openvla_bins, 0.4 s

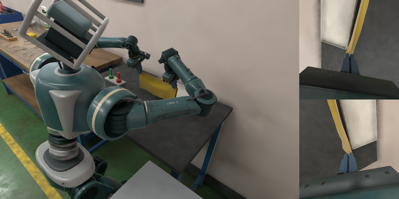R 136 -76 1055, 21 61 76, 62 -68 38, 3. L -58 -175 1190, 20 62 76, -63 68 -39, 2. Base. Camera 710, 4 -82 -57

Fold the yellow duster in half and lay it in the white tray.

178 97 177 153 139 109 10 176 99 177 153 140 110 0 128 128 128
